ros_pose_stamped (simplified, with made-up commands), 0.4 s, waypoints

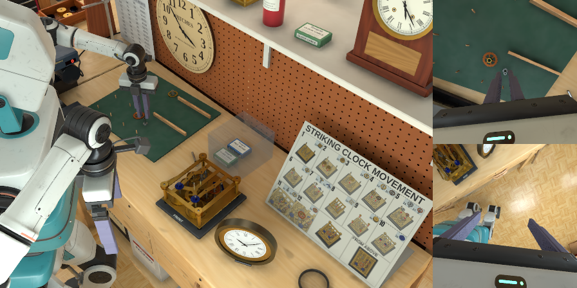R 301 -265 411, 0 0 -100, 0 -100 0, 128. L 312 478 59, 0 0 -100, 95 -30 0, 19. Base. Camera 465 -866 1199, 6 71 -70, 100 -10 -1
right_pose: {position: {x: 0.3013, y: -0.2648, z: 0.4114}, orientation: {x: -1.000, y: 0.000, z: 0.000, w: 0.001}}
right_gripper: {position: 0.1280}
left_pose: {position: {x: 0.3118, y: 0.4777, z: 0.0587}, orientation: {x: -0.805, y: -0.593, z: 0.000, w: 0.001}}
left_gripper: {position: 0.0186}
base: {forward: 0.0000, left: 0.0000, turn_left: 0.000}

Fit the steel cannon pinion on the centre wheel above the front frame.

right_pose: {position: {x: 0.3015, y: -0.2650, z: 0.4116}, orientation: {x: -1.000, y: 0.000, z: 0.000, w: 0.001}}
left_pose: {position: {x: 0.3127, y: 0.4772, z: 0.0363}, orientation: {x: -0.805, y: -0.593, z: 0.000, w: 0.001}}
left_gripper: {position: 0.0236}
